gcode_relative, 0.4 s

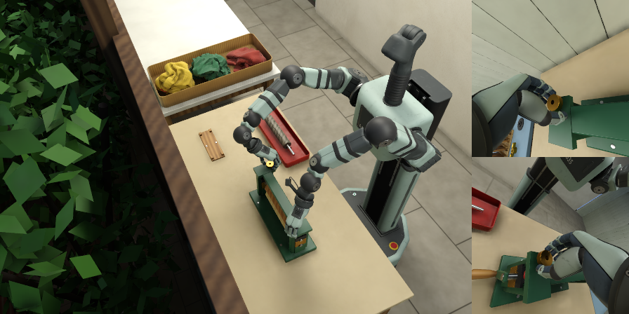R 515 -100 210, 0 0 -100, -82 57 0, 29, tips 12 19 104, 18 61 105, 4 61 105, -11 59 102. L 568 199 207, 0 0 -100, -82 -57 0, 36, tips 13 -11 104, 17 -59 105, 3 -59 105, -11 -60 102. Base. Camera 914 783 1487, -18 -60 -78, -92 39 -9

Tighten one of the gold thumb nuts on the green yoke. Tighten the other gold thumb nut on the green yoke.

T1 G91 G1 X-0.1 Y0.4 Z-0.2 A0.0 B0.0 C0.0 S26.1
T1 M100 (thumb) -0.2 2.8 0.0
T1 M100 (index) 0.0 2.1 0.0
T1 M100 (middle) 0.0 2.1 0.1
T1 M100 (ring) 0.0 -7.3 0.0
T2 G91 G1 X0.0 Y0.0 Z0.0 A0.0 B0.0 C0.0 S18.6
T2 M100 (thumb) 0.2 -16.4 -2.5
T2 M100 (index) 0.1 7.5 -1.7
T2 M100 (middle) 0.0 2.4 -1.1
T2 M100 (ring) 0.0 4.0 0.0
